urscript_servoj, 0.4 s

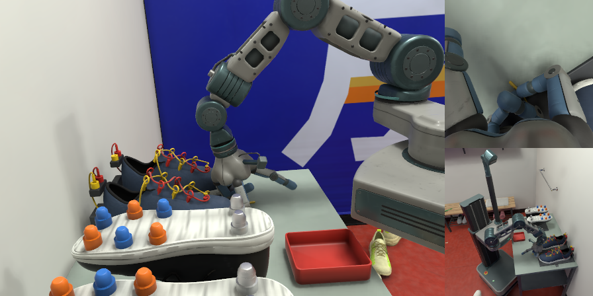R joints 34 -86 54 90 1 52 -3, 425 184 -7, -16 -22 -96, 58 77 -27, 81, tips 0 -124 138, 8 0 129, 0 -24 98, -8 0 129. Torso joints 576. Base. Camera -122 708 433, 72 -60 -34, -66 -75 -7
servoj([0.5971, -1.4954, 0.9357, 1.5764, 0.0216, 0.9066, -0.0459])
rq_move(127)
set_thumb([0.000, -0.124, 0.138])
set_index([0.008, 0.000, 0.129])
set_middle([0.000, -0.024, 0.098])
set_ring([-0.008, 0.000, 0.129])
set_torso([0.576])
set_base([0.000, 0.000, 0.0000])

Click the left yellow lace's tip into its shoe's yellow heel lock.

servoj([0.5995, -1.4977, 0.8746, 1.5946, 0.0226, 0.9529, -0.0468])
rq_move(126)
set_thumb([0.000, -0.126, 0.135])
set_index([0.002, 0.000, 0.124])
set_middle([0.000, -0.023, 0.099])
set_ring([-0.002, 0.000, 0.124])
set_base([0.000, 0.000, 0.0003])
